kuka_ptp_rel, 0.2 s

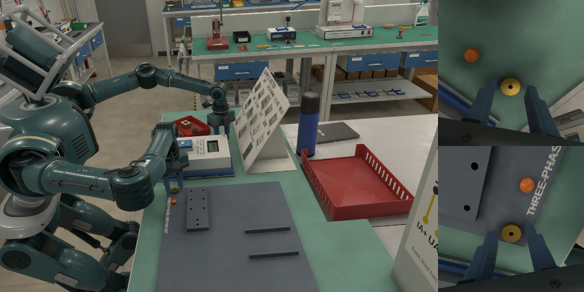R joints 94 35 -95 113 -88 86 -36, 398 -104 32, 0 0 -100, -92 -40 0, 36. L joints 101 18 -121 50 116 -77 140, 621 198 24, 1 0 -100, 92 40 1, 37. Torso joints 266. Base. Camera 418 -1020 710, 13 85 -51, 98 -18 -5

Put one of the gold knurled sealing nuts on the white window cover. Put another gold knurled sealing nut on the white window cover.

R: PTP_REL {A1 -0.76, A2 -0.07, A3 -0.44, A4 -0.13, A5 -0.77, A6 -0.52, A7 -0.26}
L: PTP_REL {A1 -0.84, A2 -0.09, A3 0.07, A4 -0.24, A5 -0.36, A6 0.59, A7 -0.02}
